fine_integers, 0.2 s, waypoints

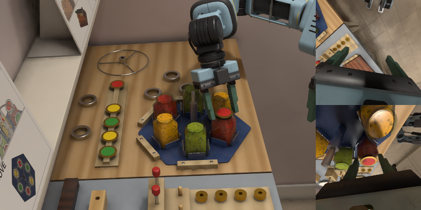R 372 -371 92, 13 40 -91, -95 32 0, 57. L 431 -32 252, 0 0 -100, 0 100 0, 110. Base. Camera 1119 285 805, -52 -64 -57, -74 66 -6
37192,-37116,9178,-16169,22497,3596,5692,43095,-3179,25207,-29,31397,-17,11000,0,0,0

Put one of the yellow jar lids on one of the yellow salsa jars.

37191,-37117,10177,-16163,22490,3580,5692,43091,-3181,25208,-27,31396,-16,11000,-14,1,3
